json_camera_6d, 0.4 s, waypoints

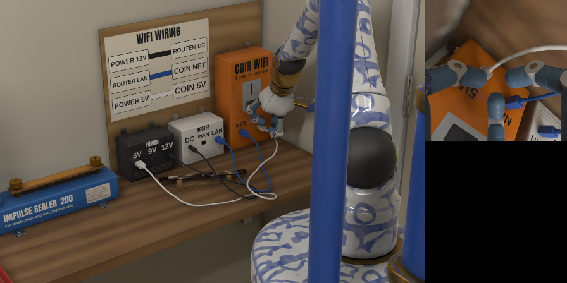R 147 -40 1838, -14 61 78, -71 49 -51, 21, tips 0 -19 133, 16 9 133, -16 9 132. Base. Camera 790, -2 -91 -41
{"arm": {"position": [0.147, -0.040, 1.838], "rotation": [0.695, 0.621, -0.364, -0.706, 0.491, -0.510], "gripper": 0.021, "thumb": [0.000, -0.019, 0.133], "index": [0.016, 0.009, 0.133], "middle": [-0.016, 0.009, 0.132]}, "base": [0.000, 0.000, 0.000]}

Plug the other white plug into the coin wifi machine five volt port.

{"arm": {"position": [0.154, -0.058, 1.811], "rotation": [0.704, 0.616, -0.354, -0.697, 0.502, -0.512], "gripper": 0.044, "thumb": [0.000, -0.032, 0.134], "index": [0.028, 0.016, 0.134], "middle": [-0.028, 0.016, 0.133]}, "base": [0.001, 0.000, 0.001]}
